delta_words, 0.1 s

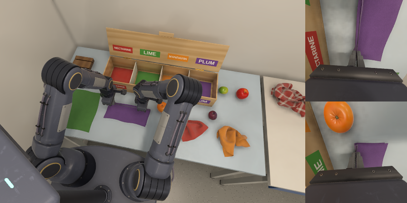R -48 977 424, 0 100 0, -19 0 -98, 3. L -234 977 461, 0 100 0, -19 0 -98, 3. Base. Camera 1003, 0 90 43, 100 0 0

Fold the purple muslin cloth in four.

R right 1 down 5 away 5 tipaway 0 close 2 L right 1 down 5 away 5 tipaway 0 open 3
